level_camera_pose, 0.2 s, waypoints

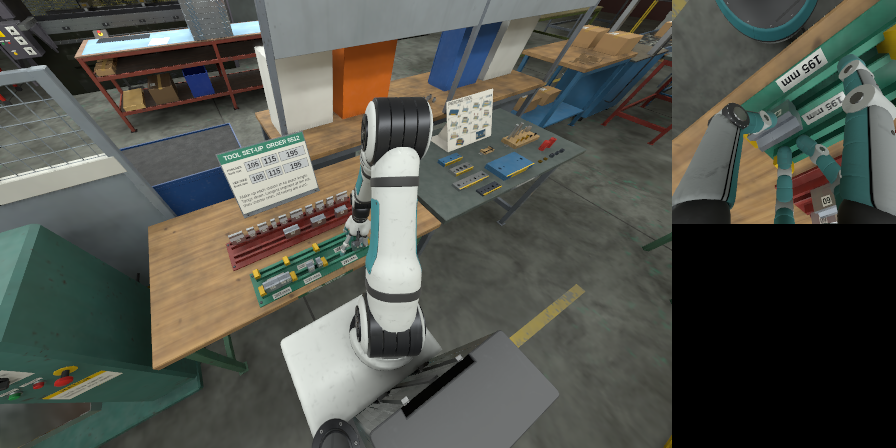R 92 805 541, 1 100 0, -48 0 88, 33, tips 0 -26 146, 90 -29 145, 14 19 145, -13 19 145, -96 -31 142. Camera 877, 0 79 61, 100 0 0
R523701385501600500452500588033t500500500i500500500m500500500r500500500l500500500

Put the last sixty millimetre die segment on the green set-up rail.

R520696392501600500452501588034i508498496m501501501r499501501l494498496
